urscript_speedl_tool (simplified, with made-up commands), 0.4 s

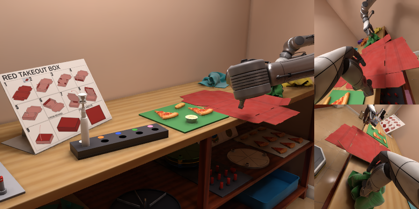R 670 400 1678, 1 100 1, -87 1 -50, 17, tips 16 28 122, 17 75 123, 7 47 79, -11 44 70. L 389 404 1330, 13 94 32, -36 34 -87, 30, tips 14 -19 122, 16 -82 124, 7 -47 81, -11 -43 71. Base. Camera 1360, 0 30 96, 100 0 0

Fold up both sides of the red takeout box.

right: speedl(in_tool([0.076, 0.073, -0.067, -0.24, -0.03, 0.18]), a=5)
right: rq_move(183)
right: set_thumb([0.001, -0.003, 0.001])
right: set_index([0.001, 0.004, 0.001])
right: set_middle([0.000, 0.000, 0.000])
right: set_ring([0.000, 0.000, 0.000])
left: speedl(in_tool([0.000, 0.000, 0.002, 0.00, 0.00, 0.00]), a=5)
left: rq_move(182)
left: set_thumb([0.000, 0.000, 0.000])
left: set_index([0.000, 0.000, 0.000])
left: set_middle([0.000, 0.000, 0.000])
left: set_ring([0.000, 0.000, 0.000])
set_base([0.000, 0.000, 0.000])
